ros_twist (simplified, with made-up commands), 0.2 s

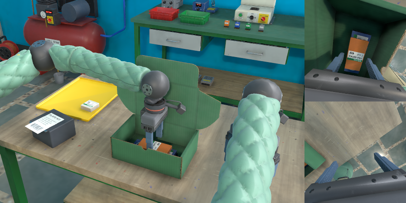R 769 -513 155, 0 0 -100, 0 -100 0, 110. L 747 -174 66, 0 0 -100, -91 -42 0, 67. Base. Camera 172 -826 707, 57 66 -49, 76 -65 1

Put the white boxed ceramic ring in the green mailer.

right_twist: {linear: {x: -0.002, y: 0.000, z: 0.001}, angular: {x: 0.00, y: 0.00, z: 0.00}}
right_gripper: {position: 0.110}
left_twist: {linear: {x: -0.050, y: 0.096, z: 0.144}, angular: {x: 0.01, y: 0.01, z: -0.04}}
left_gripper: {position: 0.067}
cmd_vel: {linear: {x: 0.000, y: 0.000}, angular: {z: 0.00}}
